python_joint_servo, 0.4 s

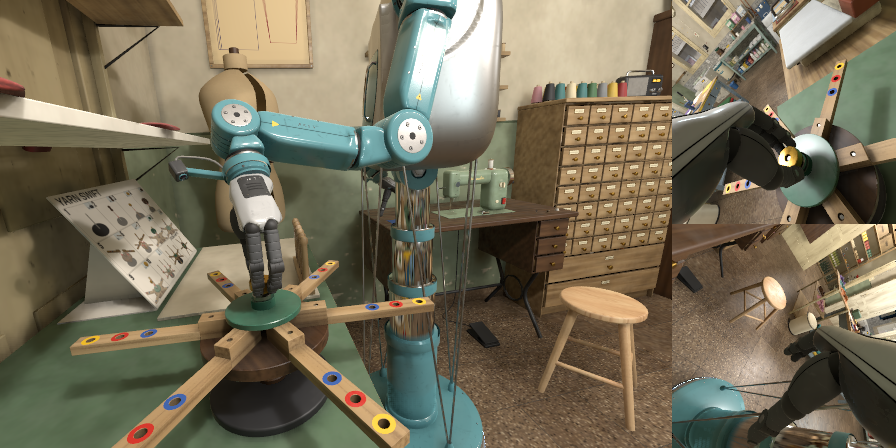R joints -31 49 -33 116 -129 81 28, 2 -254 79, 3 28 -96, -100 -4 -4, 96, tips 15 -12 123, 21 106 124, 4 106 125. L joints 10 13 20 88 -29 -105 92, 316 516 166, 0 1 -100, 52 -86 -1, 25, tips 15 -26 125, 25 -65 126, 7 -66 126. Torso joints 539. Base. Camera 204 900 329, 2 -97 -24, -100 -1 -5
right.servo_j([-0.534, 0.856, -0.581, 2.025, -2.244, 1.418, 0.496])
right.gripper.move(0.096)
right.move_thumb(0.015, -0.012, 0.123)
right.move_index(0.021, 0.106, 0.124)
right.move_middle(0.004, 0.106, 0.125)
left.servo_j([0.172, 0.221, 0.353, 1.537, -0.513, -1.833, 1.601])
left.gripper.move(0.025)
left.move_thumb(0.015, -0.026, 0.125)
left.move_index(0.025, -0.065, 0.126)
left.move_middle(0.007, -0.066, 0.126)
torso.move(0.539)
base.move(0.000, 0.000, 0.000)

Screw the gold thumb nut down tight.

left.servo_j([-0.161, 0.370, 0.294, 1.817, -0.180, -1.464, 1.143])
left.gripper.move(0.008)
left.move_thumb(0.017, -0.043, 0.120)
left.move_index(0.023, -0.056, 0.123)
left.move_middle(0.007, -0.060, 0.123)
